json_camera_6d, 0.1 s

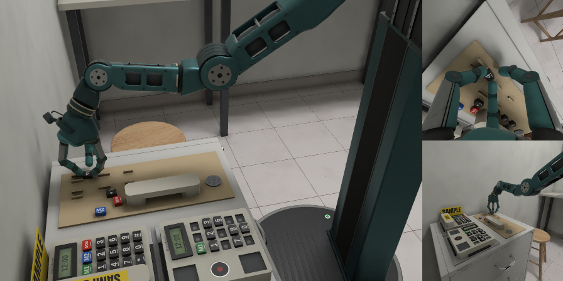R -306 66 1052, 0 81 58, 83 -33 46, 26, tips 0 -21 153, 19 11 152, -19 11 153. Base. Camera 696, 0 -81 -58
{"arm": {"position": [-0.306, 0.066, 1.052], "rotation": [-0.565, -0.477, 0.673, 0.825, -0.331, 0.457], "gripper": 0.026, "thumb": [0.000, -0.021, 0.153], "index": [0.019, 0.011, 0.152], "middle": [-0.019, 0.011, 0.153]}, "base": [0.000, 0.000, 0.000]}

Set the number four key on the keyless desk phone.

{"arm": {"position": [-0.306, 0.066, 1.052], "rotation": [-0.565, -0.477, 0.673, 0.825, -0.331, 0.458], "gripper": 0.016, "thumb": [0.000, -0.016, 0.153], "index": [0.015, 0.009, 0.152], "middle": [-0.014, 0.008, 0.153]}, "base": [0.000, 0.000, 0.000]}
